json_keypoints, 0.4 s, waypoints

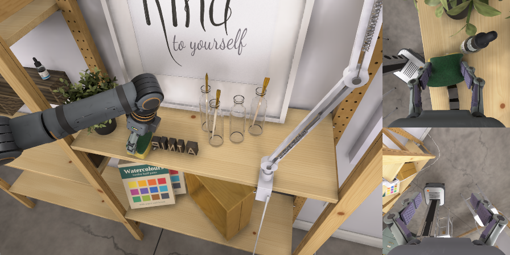R 640 -217 239, 0 0 -100, 0 -100 0, 106. L 334 431 28, -23 30 -93, 77 64 1, 67. Camera 298 -91 612, 25 61 -75, 87 -48 -10
{"right": {"points": [640.5, -217.1, 358.9, 640.3, -154.2, 238.9, 640.3, -280.1, 239.0]}, "left": {"points": [361.9, 395.2, 138.7, 367.6, 458.6, 28.0, 300.3, 402.7, 27.1]}}

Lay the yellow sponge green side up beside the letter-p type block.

{"right": {"points": [640.7, -215.8, 358.8, 640.6, -152.9, 238.7, 640.6, -278.9, 238.8]}, "left": {"points": [365.5, 391.0, 137.3, 371.4, 454.0, 26.6, 305.3, 399.0, 25.2]}}
